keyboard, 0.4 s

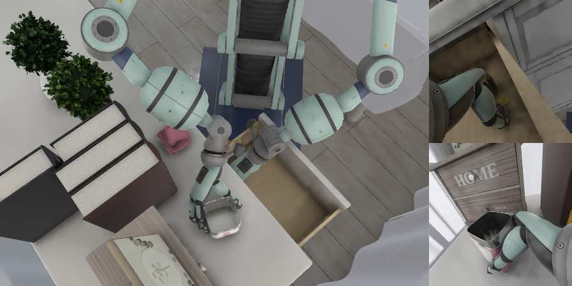R 0 884 142, 43 67 -60, -81 0 -59, 80, tips 15 -2 126, 21 94 125, 4 92 126, -12 88 122. L 39 1117 320, -10 99 10, 73 1 68, 22, tips 16 -21 105, 17 -73 108, 6 -44 74, -10 -40 66. Camera 1113, -2 94 35, 100 2 0

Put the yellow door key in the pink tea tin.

R> x15 thumb 1 0 0 L> d1 f9 thumb 1 0 2
